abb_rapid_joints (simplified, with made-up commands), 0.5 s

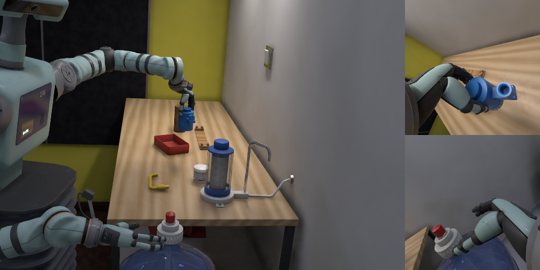R joints -7 12 -6 128 24 -38 87, 457 -178 90, 60 75 -28, 78 -63 0, 81, tips 12 -7 104, 18 87 105, 3 87 105. L joints 38 94 -24 110 97 -115 132, 462 503 209, 0 1 -100, -40 -92 -1, 49, tips 12 -5 105, 18 -68 105, 3 -67 106. Torso joints 217. Base. Camera 619 -1088 640, -5 95 -31, 99 8 7
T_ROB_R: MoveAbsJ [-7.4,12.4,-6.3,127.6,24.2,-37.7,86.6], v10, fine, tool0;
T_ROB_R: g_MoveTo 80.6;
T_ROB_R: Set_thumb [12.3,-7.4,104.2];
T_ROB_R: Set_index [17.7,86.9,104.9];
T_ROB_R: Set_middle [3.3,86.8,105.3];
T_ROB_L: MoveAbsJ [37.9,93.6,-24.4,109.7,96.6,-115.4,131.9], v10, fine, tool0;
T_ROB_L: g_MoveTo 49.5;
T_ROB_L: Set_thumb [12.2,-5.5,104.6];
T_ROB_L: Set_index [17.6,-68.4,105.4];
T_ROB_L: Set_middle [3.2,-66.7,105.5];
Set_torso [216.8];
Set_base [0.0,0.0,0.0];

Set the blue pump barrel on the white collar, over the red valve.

T_ROB_R: MoveAbsJ [-3.0,2.2,-11.9,115.2,11.9,-26.2,83.6], v200, fine, tool0;
T_ROB_R: g_MoveTo 75.0;
T_ROB_R: Set_thumb [12.3,-2.9,104.7];
T_ROB_R: Set_index [17.7,82.9,105.4];
T_ROB_R: Set_middle [3.3,84.3,105.3];
T_ROB_L: MoveAbsJ [45.5,84.4,-27.0,122.7,96.9,-121.9,130.9], v300, fine, tool0;
T_ROB_L: g_MoveTo 34.8;
T_ROB_L: Set_thumb [15.3,-50.0,91.6];
T_ROB_L: Set_index [16.7,-45.3,100.5];
T_ROB_L: Set_middle [4.4,-45.5,98.5];
